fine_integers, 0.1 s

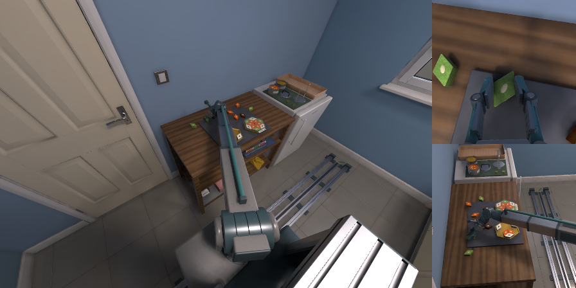R 863 -351 864, 61 15 -78, 23 -97 0, 35. Base. Camera 20 126 1629, 55 -37 -75, -56 -83 0
86339,-35103,86438,-28693,-3313,-10200,3497,0,0,0

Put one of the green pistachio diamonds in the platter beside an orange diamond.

86339,-35103,87138,-28696,-3319,-10192,3410,2,-14,0
